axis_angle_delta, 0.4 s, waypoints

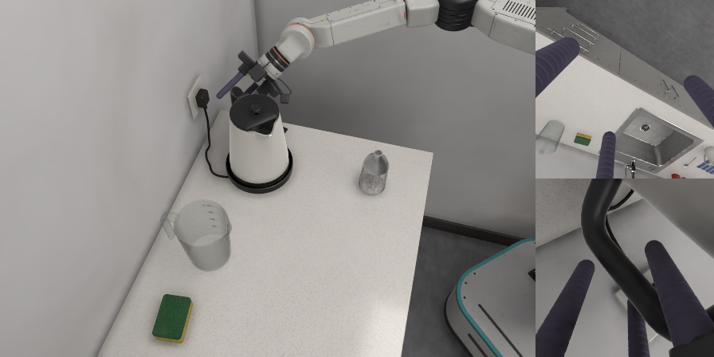R 780 -732 127, 82 -4 -57, 4 100 -2, 60. L 570 91 459, 0 0 -100, 0 100 0, 116. Camera 1071 145 1063, -23 -53 -81, -89 46 -5

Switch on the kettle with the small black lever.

right position: 0.2 0.0 -0.1; rotation: 0.05 0.99 0.10 0.4
left position: 0.1 0.0 -0.1
